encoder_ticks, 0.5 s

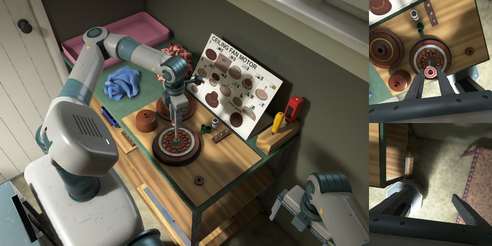R joints -30 125 36 127 -65 73 -127, 447 -336 245, 0 0 -100, 0 -100 0, 128. L joints 94 51 -85 127 -83 95 -118, 475 233 175, 0 0 -100, -26 -97 0, 34. Torso joints 662. Base. Camera 27 -390 1075, 40 51 -76, 79 -62 0
1709,3474,2452,3496,1308,2873,604,128,3120,2628,1083,3498,1105,3131,703,34,662,0,0,2048

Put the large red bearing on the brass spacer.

1709,3473,2452,3496,1308,2873,604,128,3086,2631,1069,3505,1064,3111,704,25,662,0,0,2048
